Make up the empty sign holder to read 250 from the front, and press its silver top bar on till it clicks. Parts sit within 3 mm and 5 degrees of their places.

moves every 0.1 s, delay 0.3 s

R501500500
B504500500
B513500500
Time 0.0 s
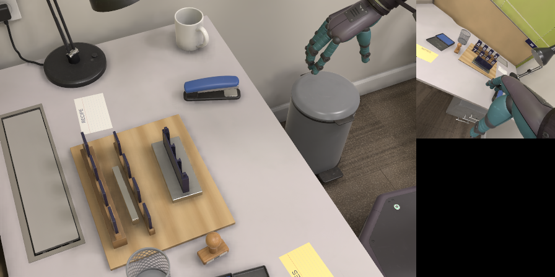C551 R572691456500600500404500474096t515488623i521606624m504606625r487607622l472604602e667588484

B526500500
B539500500
B551500501
R498500499 B559500501
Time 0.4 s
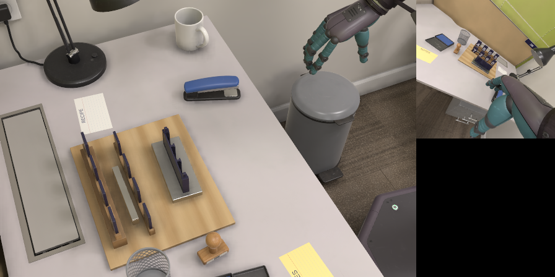C551 R571691456500600500404500474096t515488623i521606624m504606625r487607622l472604602e665588483

B564500501
B566500500
B566500500
B563500500
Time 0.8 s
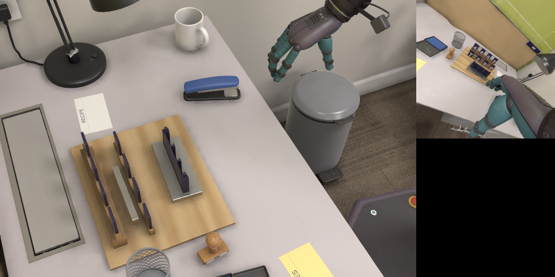C551 R552691450500600500404500473096t515488623i521606624m504606625r487607622l472604602e646588478

B557500501
B549500501
R502499500 B538500500
B525500500
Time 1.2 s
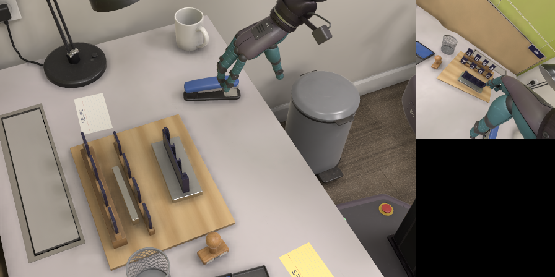C551 R522692442500600500404500473096t515488623i521606624m504606625r487607622l472604602e620588471

B511500500
hold
hold
hold
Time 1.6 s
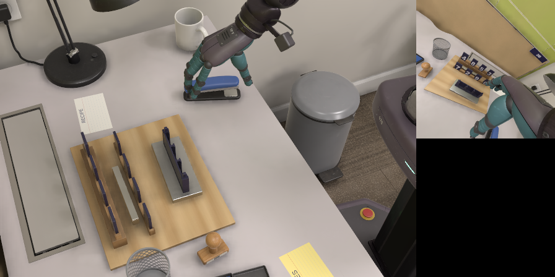C551 R508692438500600500404500473096t515488623i521606624m504606625r487607622l472604602e604588467

hold
hold
hold
hold
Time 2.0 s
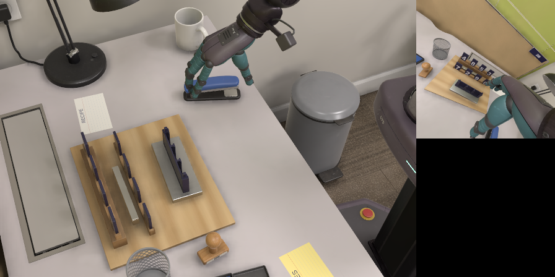C551 R509691438500600500404500473096t515488623i521606624m504606625r487607622l472604602e603588466

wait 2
Ri501500500m501500500r500484501l500495502
Ri502500500r500456492l502471507
Ri502500500m502500500r502439465l506443491
Rr503454448l507443463
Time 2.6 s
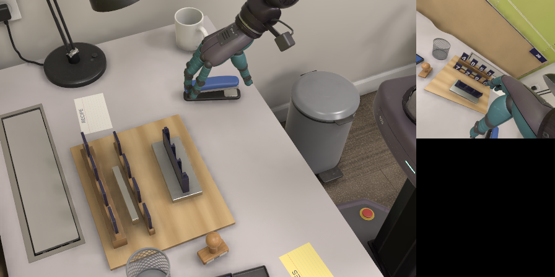C551 R508691438500600500404500473096t515488623i521606624m504606625r487607622l472604602e603588466

Rl504469455
Rl500493468
Rl500500490
R500500499t500503501i500496501m500496500r500501496l501500496
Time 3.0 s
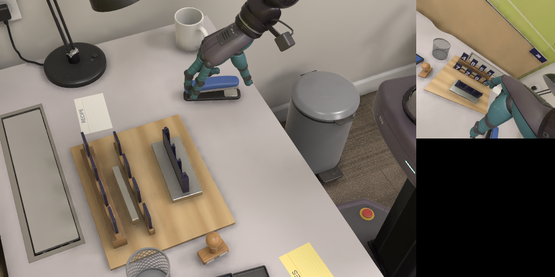C551 R508692438500600500404500473096t515488623i523605624m506606625r489549599l476556602e603588466

R494505495500499500500t500512501i500485501m500488500r500501496l501501498
R485511489m500488500
R471520480500497500500t500512500i501489500m500488500
R460527471500497500500t500511500i501489500m500488500
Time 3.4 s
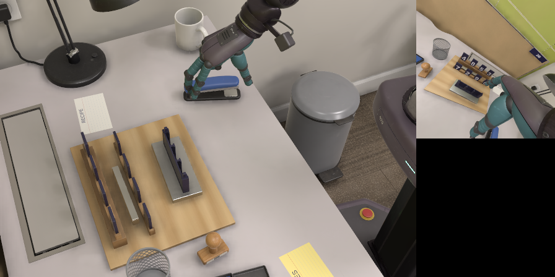C551 R508692438500600500404500473096t515488623i523604625m506605625r490540569l479538562e603588466

R452533465500496500500t500513500i500488500m500488500
R448536463500495501500t500513500i500489500m500488500
R447537462501495501500t500511500i500488500m500488500
R446538462501495501500t500510500i500488500m500488500
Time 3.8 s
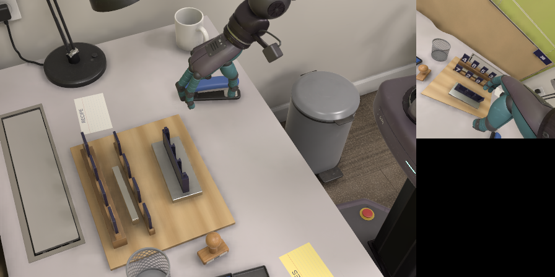C551 R501696434500600500404500471069t515504624i524587626m506589625r490540566l479539560e592589465

R446538461501495501500t500509500m500488500
R447537461500495501500t500510500i500494500m500495500
R451536464500496501500t500503500m500495500
R456535469500496501500t500504500i500498500
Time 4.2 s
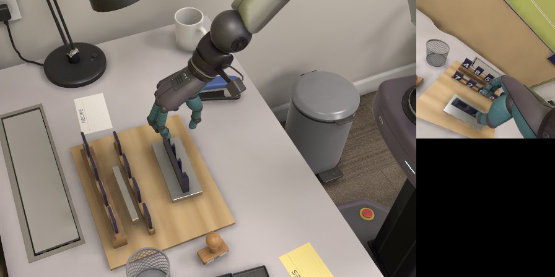C551 R485708422501600500406500466038t515519624i524571626m506573625r490540566l479539560e569595458

R468533477t500502499i500497499m500498499
R481531486t501510497i499495498m500495498r500500498l500500498
R492523494t500501500i500499500m500499500r499500500l500500499
Rt500506499i500498499m500497499r500500499l500500499
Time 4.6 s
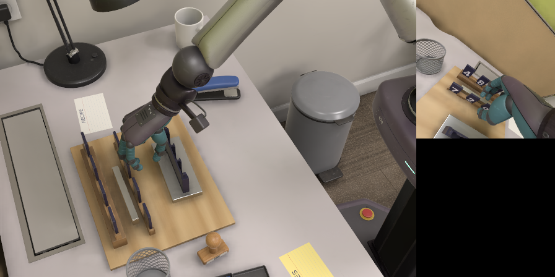C551 R469720410500600500408500462024t515526625i524565626m506565626r490540566l479539560e552607451

Rt501510497i499495499m500495498r500500497l500500498
Rt500498501i500502501m500502501r500500501l500500501
hold
Rr500500502
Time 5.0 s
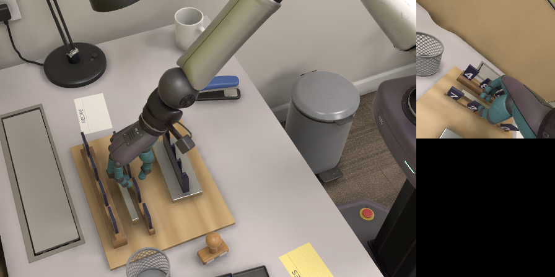C551 R464728407500600500408500460016t515531623i524562625m506563625r490540565l479539559e545614447

hold
Ri500501500
hold
R502498500
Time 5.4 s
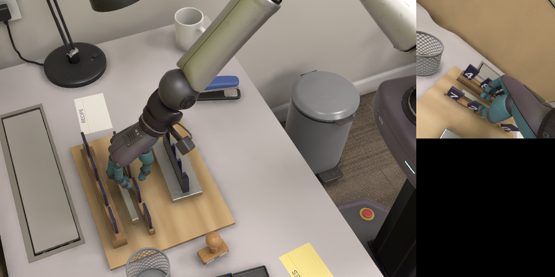C551 R464728407500600500408500460017t515531624i523563626m506564625r490540566l478539559e545614447

hold
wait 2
R501506500t500504500i500496500m500496500
R501513500t500505500i500494500m500495500
R501518500t500505500i500494500m500495500
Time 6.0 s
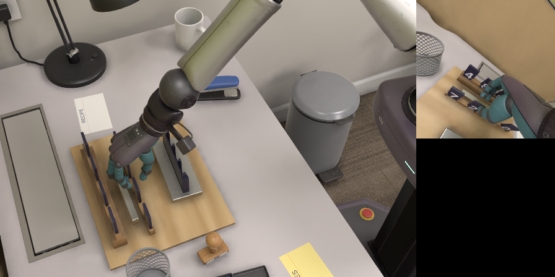C551 R464728407500600500408500460020t515529624i524564626m506564625r490540566l478539560e545614447

R500518500t500505500i500494500m500494500
R501513500t500504500i500494500m500495500
Rt500504500i500494500m500494500
Rt499500500m500494500
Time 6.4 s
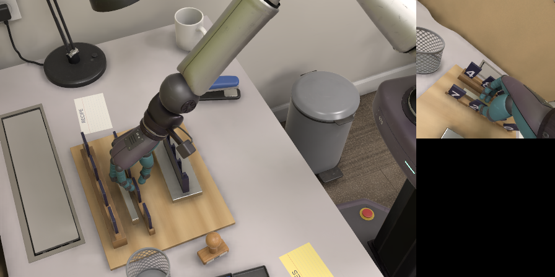C551 R464731407500600500408500460010t515534624i524559626m506560626r490540566l478539560e543615446

R501501500t500504499i499497499m500499499
Rt501510497i499496498m500498498r500500498l501500498
Rt501514495i499495497m500497497r500500497
R501498500r500500497l501500497
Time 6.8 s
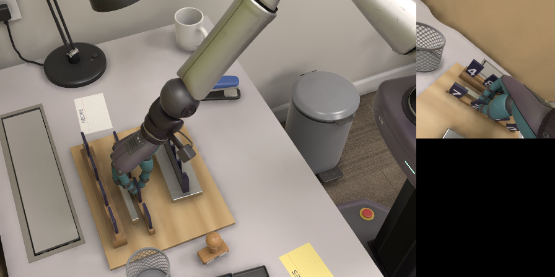C551 R464734407500600500408500460003t515535625i524554626m506553626r490540566l478539560e542617445

R501489500t501513496i498493498m500494498r500500497
R501477500r500500497l501500498
R501460501t501512496m499494497r500500497l500500498
R502448501e523478517
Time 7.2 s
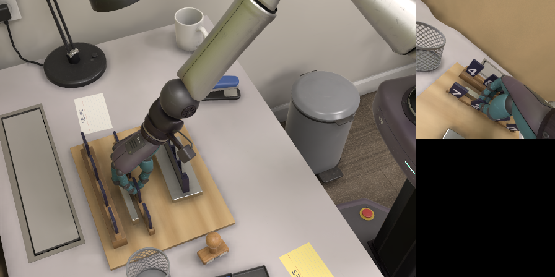C551 R464734407500600500408500460001t515538624i524554626m507555625r490540563l479539557e542617445

R508440503i499493497r500500497l500500498
R517440507500502500500
R534454514500504500500r500501498l500501498
R549471520500506499500
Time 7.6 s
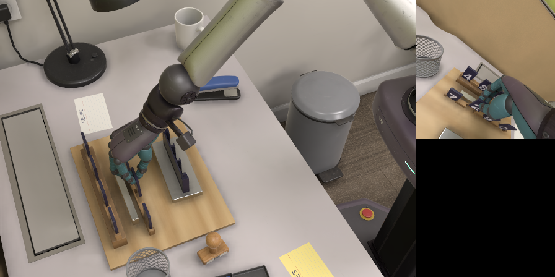C551 R464723407500600500408499460001t515538624i524554626m506554625r490540560l479539555e546612448

R557486524500507499500
R556496524500507499500r500501499l500501499
R542506518500505500500
R527514511
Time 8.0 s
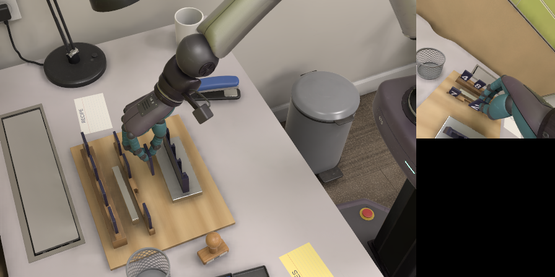C551 R474709411500600500407500464001t515538624i524554626m506554625r490541558l478540552e558600451

R513514504r499501499l500501499
hold
hold
hold
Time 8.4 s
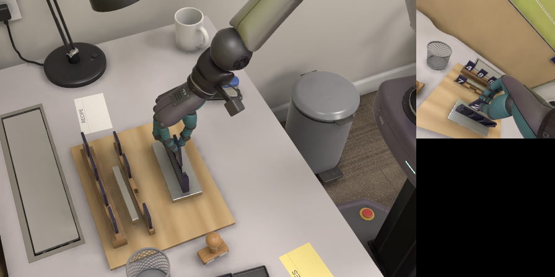C551 R486710417499600500405500469001t515538624i524554626m506554625r490541557l478541552e567592448

hold
hold
R501506500
R501513500500499501500
R501517500499499502500
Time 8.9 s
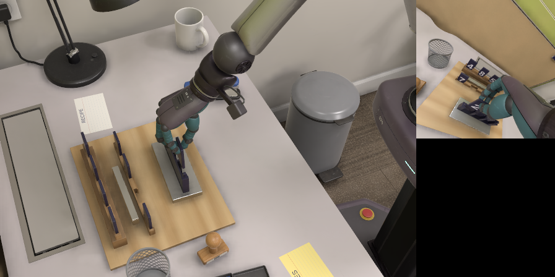C551 R487713417500600500405500469001t515538624i524554626m506554625r490542556l478542551e566592446

R501516500
R501513501
R501510500
R501507500
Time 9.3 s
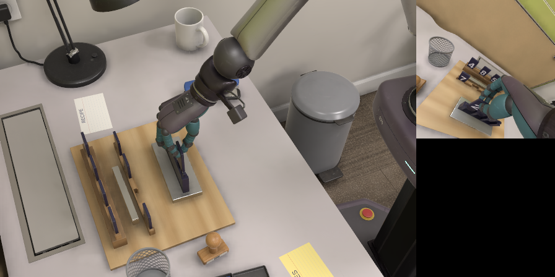C551 R487716417499600500405499469001t515538624i524554626m506554625r490542556l478542551e564594445

hold
R501501500
hold
hold
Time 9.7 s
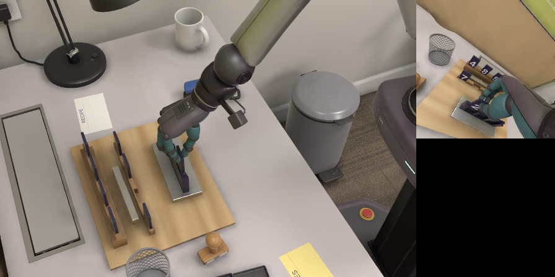C551 R487720417498600499405498469001t515538624i524554626m506554625r490542556l478542551e561595444

R501509500t502512496i498493497r500501500
R501518500
R501525500
R501526500t502509497i499494498m500496498
R501519501t501503499i500498499m500499499
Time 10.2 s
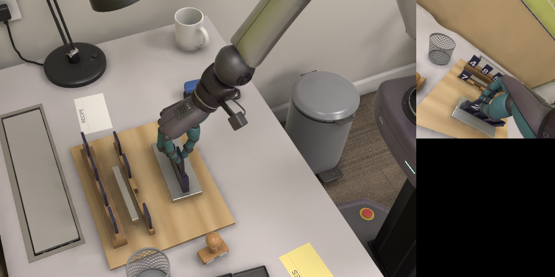C551 R488721417498600499405498469001t515538624i524554626m506554625r490542556l478542551e560595443

R501512501t500499500i500501500m500501500
Rt500497500i500503500m500503500
Rt500495500i500505500m500505500
R501500500t500491500i499510500m500509500r500498503l501498503
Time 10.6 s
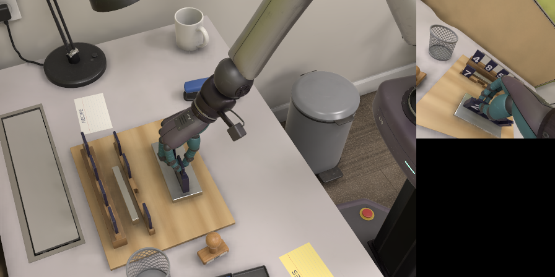C551 R488728417498600499405498469002t516537624i525554626m506555625r490543556l478542551e554599440

Rt500495500i499508500m500507500r500497504l500499503
Rr500498506l501498505
Rl500499503
hold
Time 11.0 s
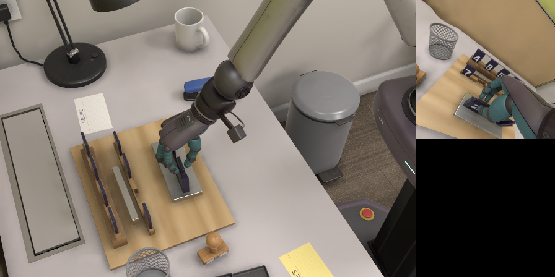C551 R487729417498600499405498469017t515530625i524562626m506562625r490541558l478541552e553600440

R501496500r500500502l500500502
R500485500r500500502
R493475500r500500502
R475470500500498500500r500500502l501500502
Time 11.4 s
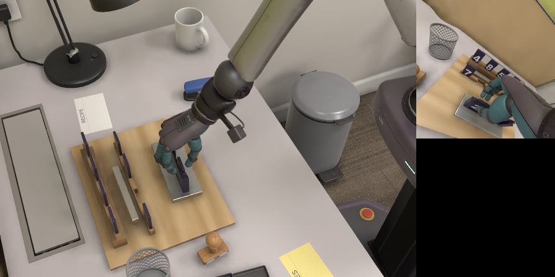C551 R487729417498600499405498469020t515529625i524565626m506565625r490540563l478540556e553600440

R455472499501497500500
R438479500501497499500
R429485500501496499500
R426489500500496499500
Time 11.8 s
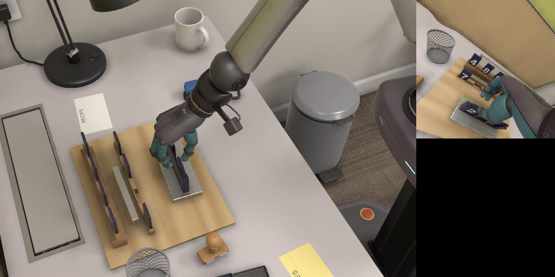C551 R485724417498600499405498468020t515529625i524565626m506565625r490540565l478540558e557598443

R426491501500496500500l500499500e470558528
R429492501500496500500
R437496500500497500500
R454506500
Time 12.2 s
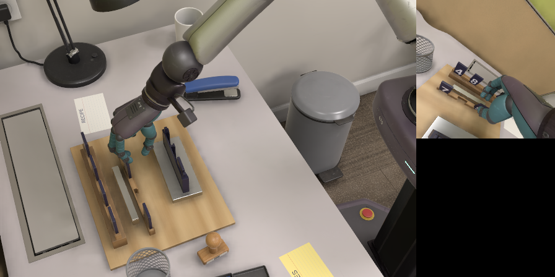C551 R465719416500600500407500464020t515529625i524565626m506565625r490540566l479540559e552609455

R473513500
R488512500
hold
hold
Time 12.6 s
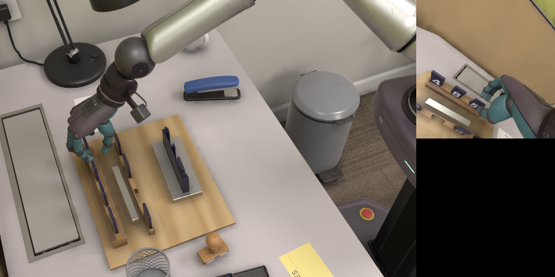C551 R443718416501600500408501460020t515529625i524565626m506565625r490540566l479539559e543626458

R501501500
hold
hold
hold
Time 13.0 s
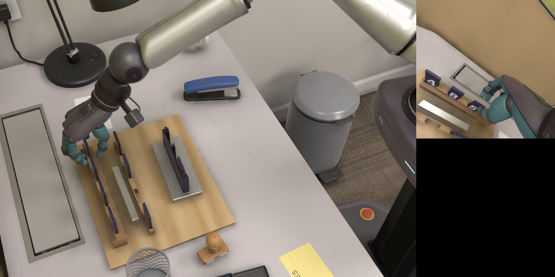C551 R441720416500600500408500460020t515529625i524565626m506565625r490540566l479539559e540630458

R501505500t500503500i500497500m500498500
R501512500t500505500i500494500m500495500
R501518500t499505500m500495500
R501518500t499505500i500494500m500495500
R501513500t500505500i500494500m500495500
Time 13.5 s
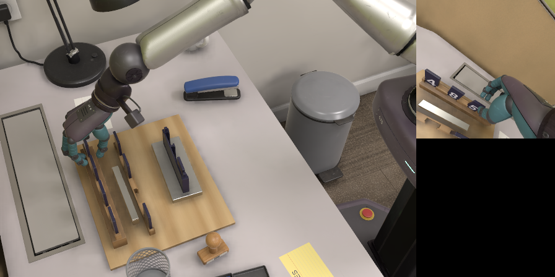C551 R441721416500600500408500461020t515529625i524565626m506565625r490540566l479539559e540631458

Rt500505500i500494500m500495500
Rt500505500i500494500m500495500
Rt500500499i500499500m500497500
Rt501506498i499496498m500498499
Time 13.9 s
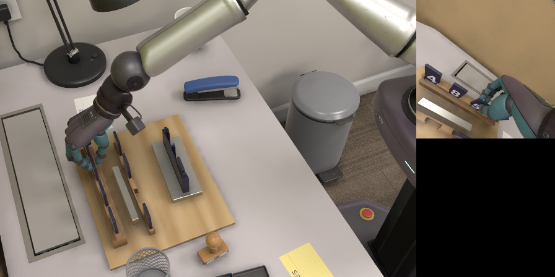C551 R441727416500600500408500461006t515536625i524557626m506558625r490540566l479539559e539634457

Rt501511496i498494497m500497498r500501498l500501498
R501499500t502515495i499495497m500497497r500500497l501500497
R501490500i499496497r500500497l501501497
R501478500m499497499r500500497l501501497
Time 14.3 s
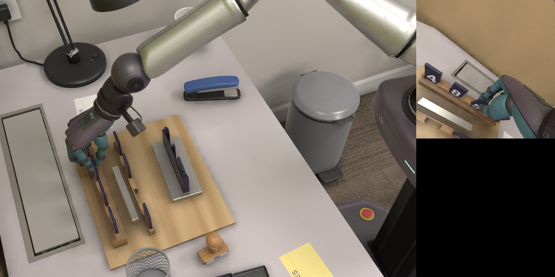C551 R441727416500600500408500461003t515536625i524554627m506554626r490540566l479539559e539634457

R503460501t501513496i498494497r500500497
R508450501
R524453505500501500500m500495497r500500497l500500498e525463510
R542464510500502500500
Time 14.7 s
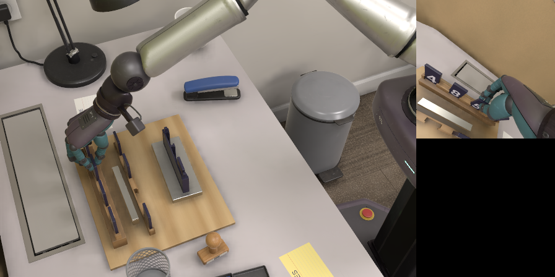C551 R441726416500600500408500461001t515538624i524554626m507555625r490540563l479540556e539633457

R558478514500503500500
R566488517500503500500i499492497r500501498l500501498
R570495518500504499500
R570498518500504499500
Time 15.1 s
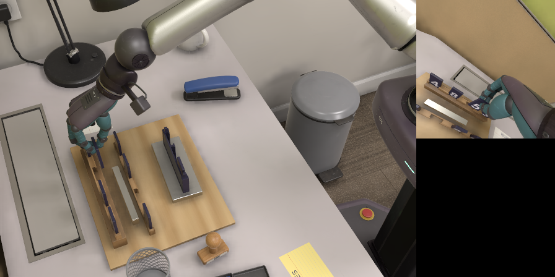C551 R446712417500600500408500461001t515538624i523555626m506555625r490540559l479540553e546622460

R567499517500504499500t502511496r500501499l500501499
R561501515
R545508511500502500500
R528514506r499501499
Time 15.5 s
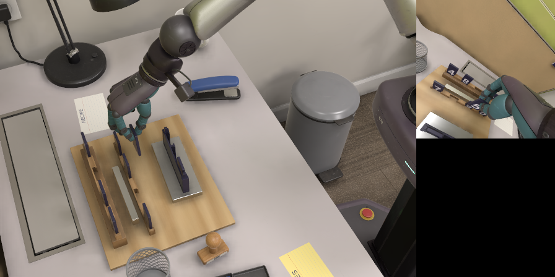C551 R464709422499600500407500464001t515538624i524554626m507555625r490541557l478541552e559606462

R513514503
hold
R502503500500500499500
hold
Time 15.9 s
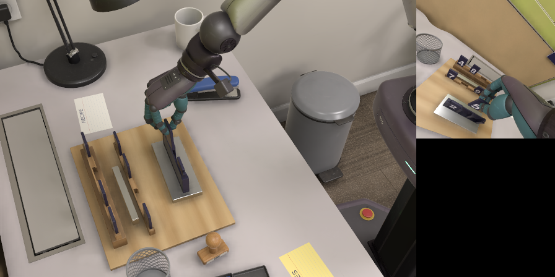C551 R482710427499600501405499468001t515538624i524554626m507555625r490542556l478542551e568598461

hold
R501499500
R501501500
R502507500501502502500
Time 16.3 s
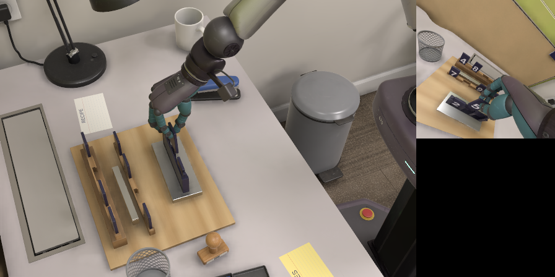C551 R483713427500600500405500468001t515538624i524554626m507555625r490542556l478542551e567599461

R503513499502504503500
R503515499503504504500
R503514499502503503500
R502512500
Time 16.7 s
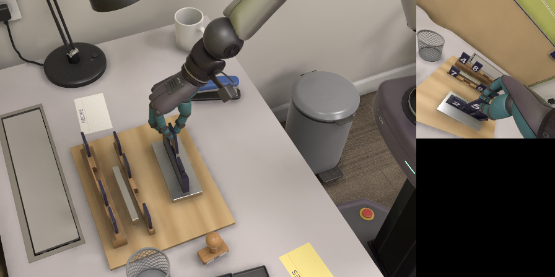C551 R483714427500600501405500468001t515538624i524554626m507555625r490542556l478542551e567599460

R502511501
hold
R501504500
Rt503511497m499495498r500501500
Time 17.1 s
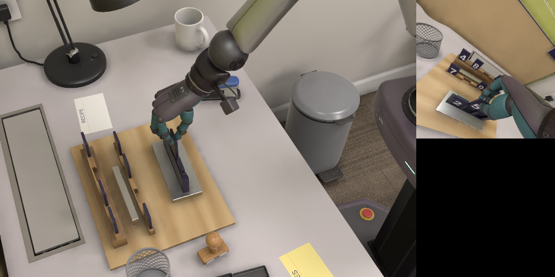C551 R484718427497600503404498471001t515538624i524554626m507555625r490542556l478542551e563596449

hold
hold
hold
R501509500
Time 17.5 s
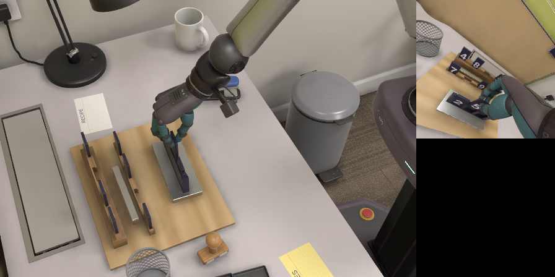C551 R484720427497600503404498472001t515538624i524554626m506555625r490543556l478542551e561597448

R501518500
R501526500
R500526500t502509497i498494497m500496498
R501519500t501503499i499498499m500499499e483509485
R501511500t500499500i500501500m500501500e489505488
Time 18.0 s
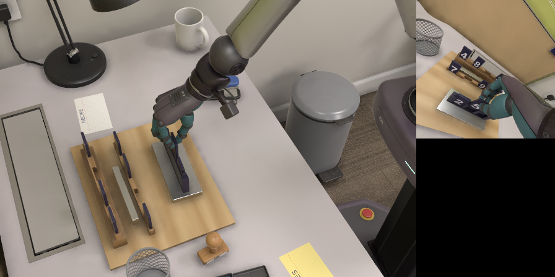C551 R484722427497600503404498472001t515538624i524554626m506555625r490543556l478542551e559598447

Rt500497500i500503500m500503500e494502492
Rt500495500i500505500m500505500
Rt500491500i500510500m500509500r500498503l500498504
Rt500494500i500508500m500506500r500499503l500499503
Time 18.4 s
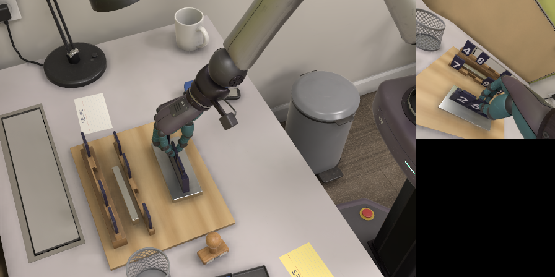C551 R484729427497600503404498472003t515537625i524555626m506556625r490543556l478542551e554601444

Rr500498506l501498505
Ri500501500r500500504l500500503
R500498500r500500504l500500503
R497488501r500500502l500500502
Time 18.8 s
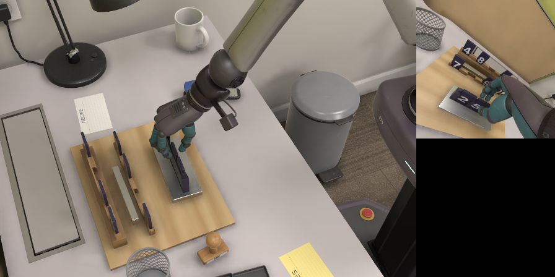C551 R484730427497600503404498472019t515529625i524564626m506564625r490542559l478541553e553601443

R491479503r500500502
R474478509500498499500r500500502l501500501
R455483516499495499500l501500501
R439490523499493498500r500499501e501563588
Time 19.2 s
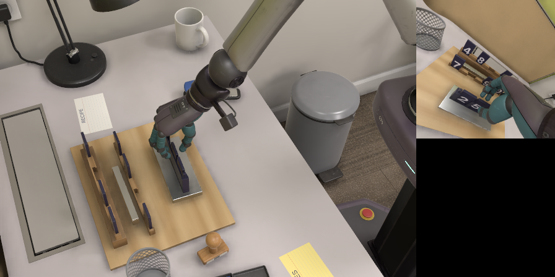C551 R484729427497600503404498471021t515529624i524565626m506564625r490541563l478540557e554601443

R431493529498493499500r500499501
R433496529498493499500l500499501
R441501524497494499500
R458510517498496499500
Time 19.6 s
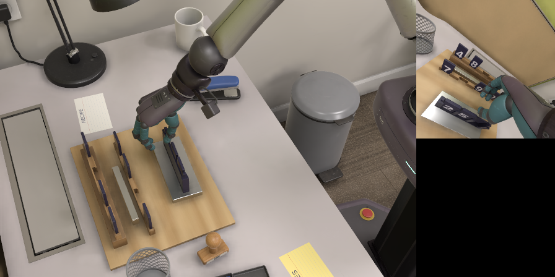C551 R473724430498600503405499467021t515529624i524565626m506564625r490541565l479540559e556609461

R476517510
R490516504
hold
hold
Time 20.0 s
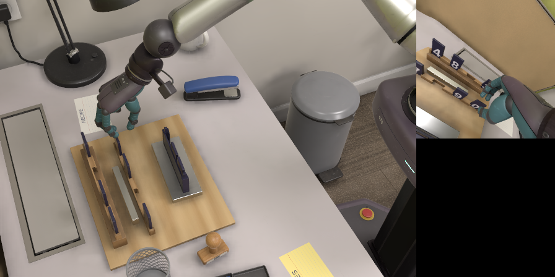C551 R453724438500600500408500461021t515529624i524565626m506564625r490540566l478539559e552631476

hold
hold
hold
hold
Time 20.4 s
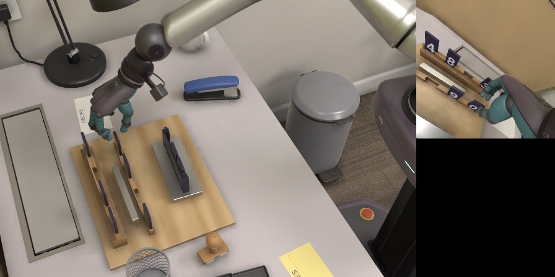C551 R450728439500600500408500461021t515529624i524565626m506564625r490540566l478539559e550637476

R501499499
R501499498
hold
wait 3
R501505500t500505500i500494500m500496501
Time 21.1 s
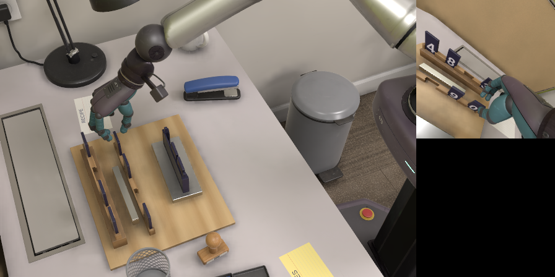C551 R450728439500600500408500461021t515529624i524565626m506564625r490540566l478539559e550636476

R501512500
R501518500t500505500i500493500m500495500
R501518500t500505500i500493500m500494500
R501513500t500505500i500493500m500494500
R501507500t500505500i499493500m500494500
Rt500500499i499498499m500494499
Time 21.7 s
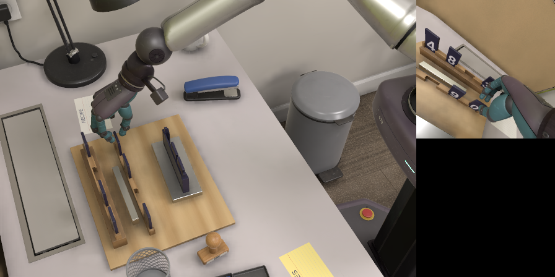C551 R450731439500600500408500461011t515533625i524559626m506560626r490540566l478539559e549638475

Rt500505498i499495498m500498498
Rt501511497i499495498m500498498r500500497l501501498
Rt502516495i499496498m500498498
R501498500t502515495i499496498r500500497l501501497
